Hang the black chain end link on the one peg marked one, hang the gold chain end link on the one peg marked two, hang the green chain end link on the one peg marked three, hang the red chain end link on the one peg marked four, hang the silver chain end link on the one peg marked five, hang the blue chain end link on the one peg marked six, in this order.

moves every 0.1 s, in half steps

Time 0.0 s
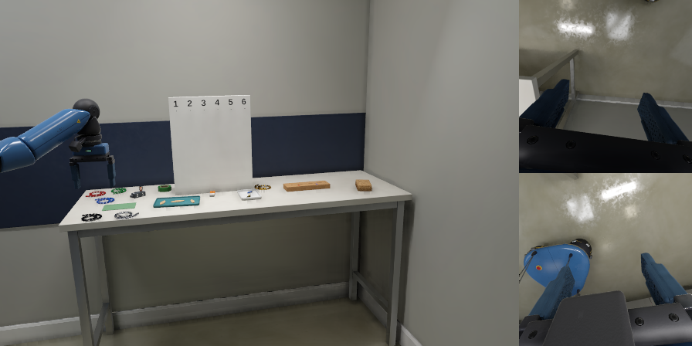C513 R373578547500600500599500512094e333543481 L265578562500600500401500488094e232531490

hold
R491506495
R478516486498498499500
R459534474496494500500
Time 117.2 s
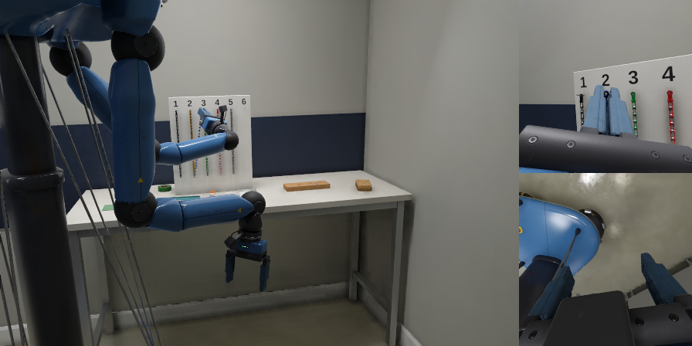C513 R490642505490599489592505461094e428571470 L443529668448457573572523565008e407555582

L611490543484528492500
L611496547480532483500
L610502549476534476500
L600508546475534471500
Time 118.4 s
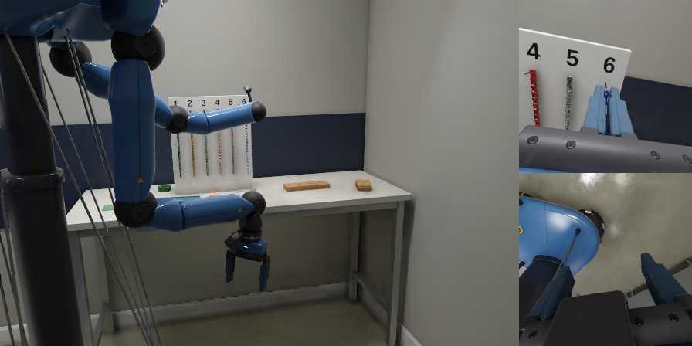C513 R490642505490599489592505461094e428571470 L486529687479501598598500521008e429531591

hold
hold
hold
hold
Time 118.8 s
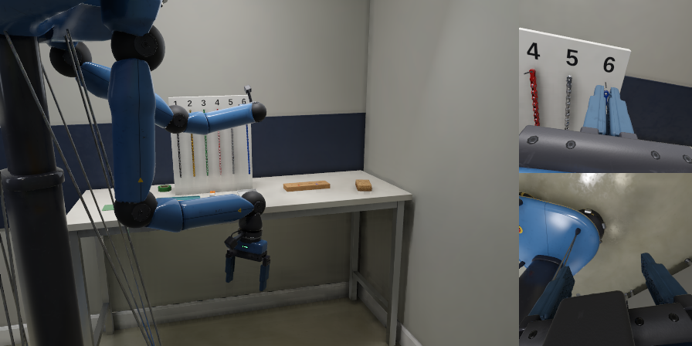C513 R490642505490599489592505461094e428571471 L487529687479500598598500521008e429531591

hold
hold
hold
hold
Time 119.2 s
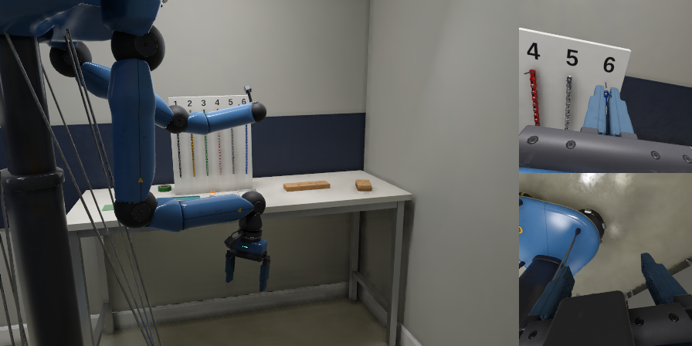C513 R490642505490599489592505461094e428571471 L487529687479500598598500521008e429531591

hold
hold
hold
hold
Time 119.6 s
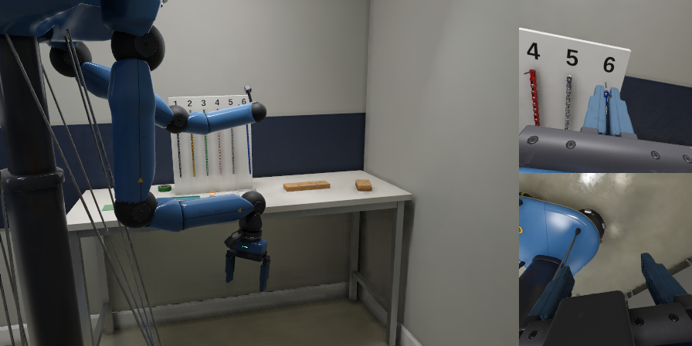C513 R490642505490599489592505461094e428571471 L487529687479500598598500521008e429531591

hold
hold
hold
hold
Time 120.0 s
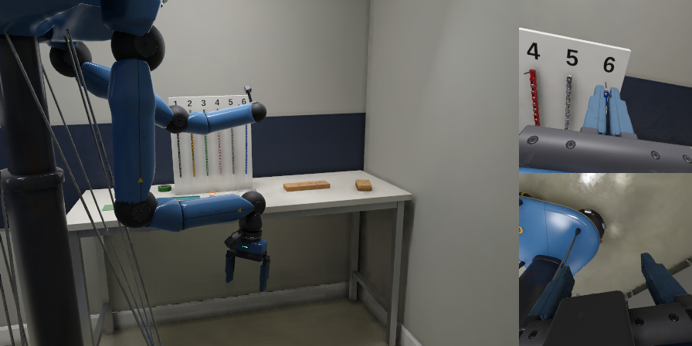C513 R490642505490599489592505461094e428571471 L487529687479500598598500521008e429531591

L497500510
L496502520
L495502522
L497502519
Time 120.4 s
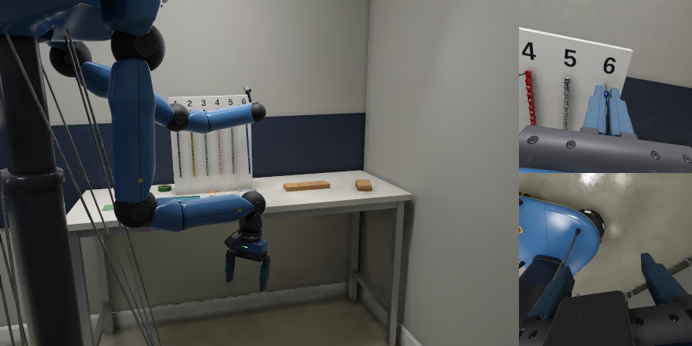C513 R490642505490599489592505461094e428571470 L486530690479500598598500521008e429529593

L498502512
L498500508
L499500506
L500500504
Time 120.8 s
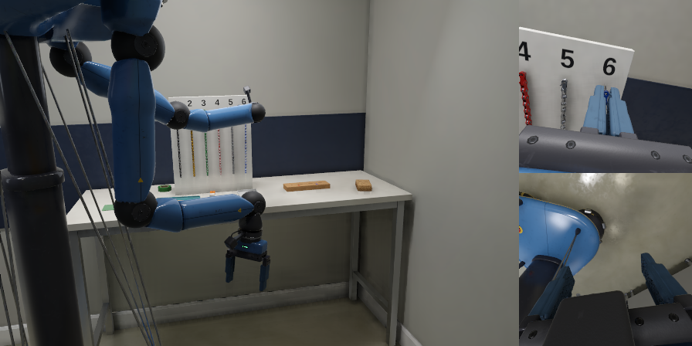C513 R490642505490599489592505461094e428571471 L486530693479500598598500521008e429528594

L498500504
L497498505
L498500508
L498500508
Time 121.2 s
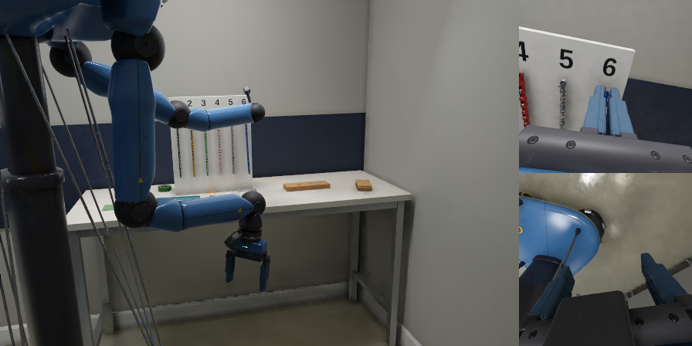C513 R490642505490599489592505461094e428571470 L485531694479500598598500521008e430527595

L497500510
L496500512
L496500512
L497502510
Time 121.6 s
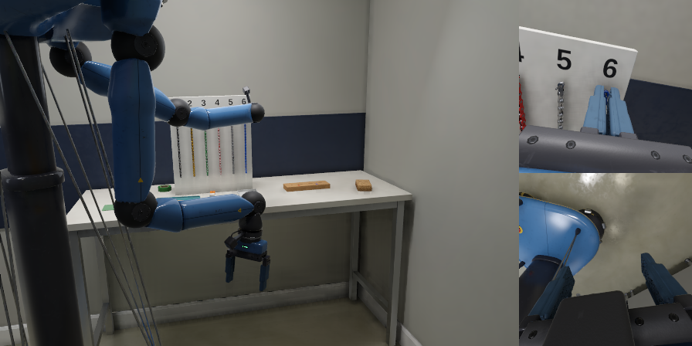C513 R490642505490599489592505461094e428571470 L485531696479500598598500521008e430525596

L499500506
hold
L499498502
hold
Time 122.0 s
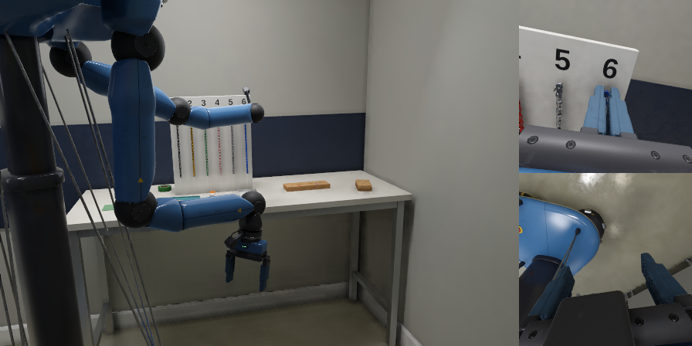C513 R490642505490599489592505461094e428571471 L484531698479500598598500521008e430524597

hold
hold
hold
hold
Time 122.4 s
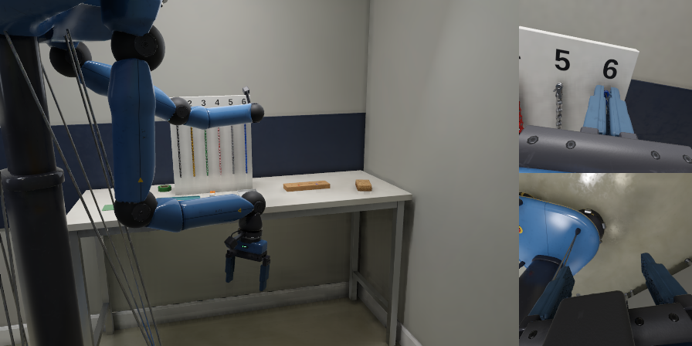C513 R490642505490599489592505461094e428571471 L484531698479500598598500521008e430524597

L499498497
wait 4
L500498500500500500514
L500498500500500500512
hold
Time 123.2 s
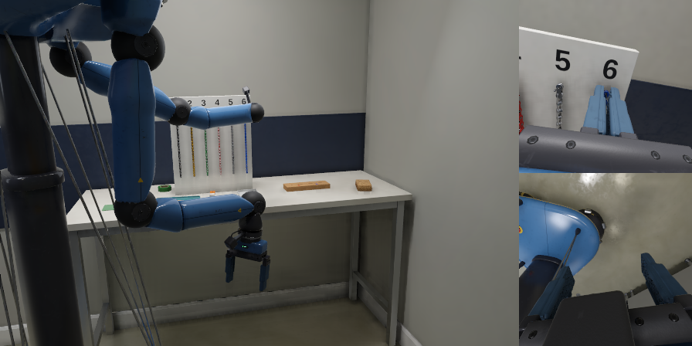C513 R490642505490599489592505461094e428571471 L484531697479501598598500521008e430525597

hold
hold
hold
L501500494
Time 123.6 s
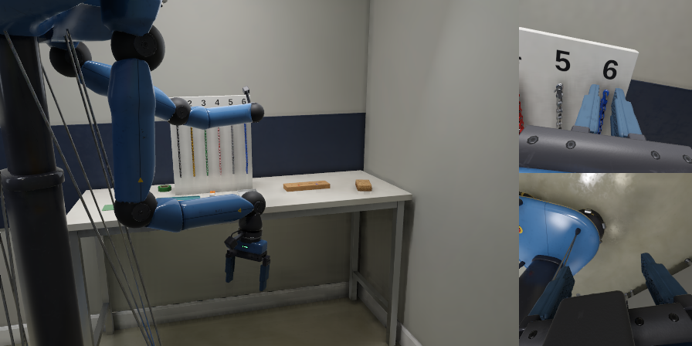C513 R490642505490599489592505461094e428571471 L484531697479500598598500521020e430525597

L504498484
L506496472
L509492457
L510492442
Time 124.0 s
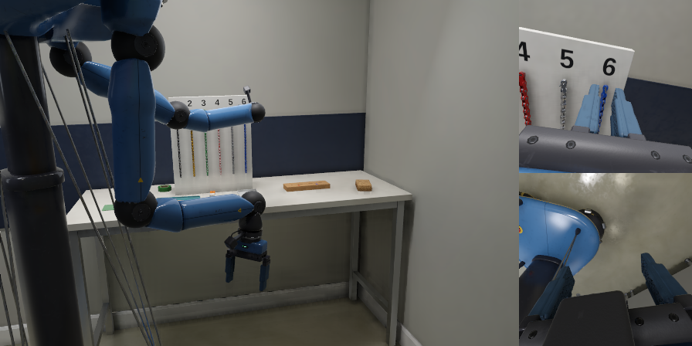C513 R490642505490599489592505461094e428571471 L486530691479501598598500521020e429528593

L515490429
L514488426
L512488434
L509492453
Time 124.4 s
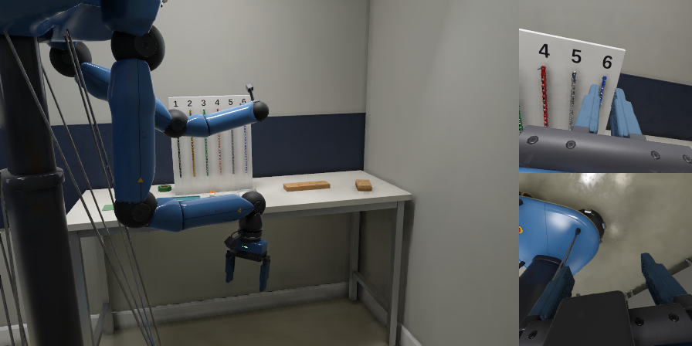C513 R490642505490599489592505461094e428571471 L489528676479501598598500521020e429534585

L505496478
hold
hold
hold
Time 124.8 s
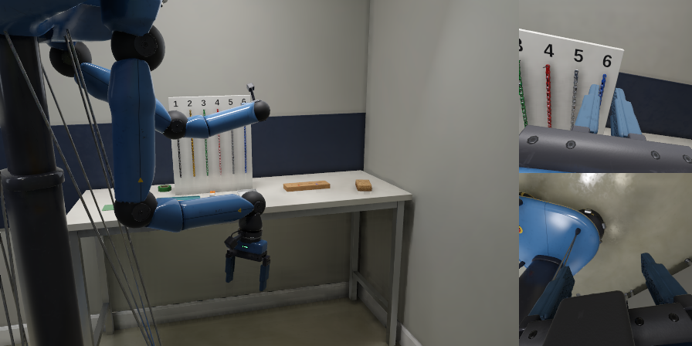C513 R490642505490599489592505461094e428571471 L490527673479501598598500521020e429535584

hold
hold
hold
hold
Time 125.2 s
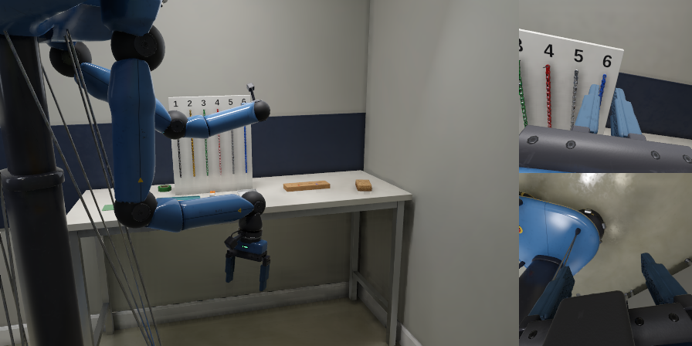C513 R490642505490599489592505461094e428571471 L490527673479500598598500521020e429535584

hold
hold
hold
hold
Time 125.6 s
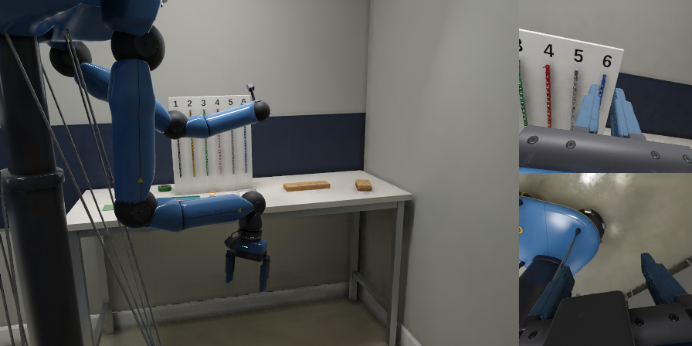C513 R490642505490599489592505461094e428571471 L490527673479500598598500521020e429535584

hold
hold
hold
hold
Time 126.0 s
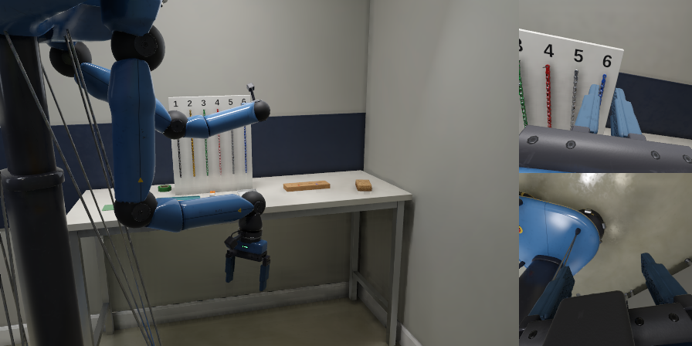C513 R490642505490599489592505461094e428571471 L490527673479500598598500521020e429535584

done
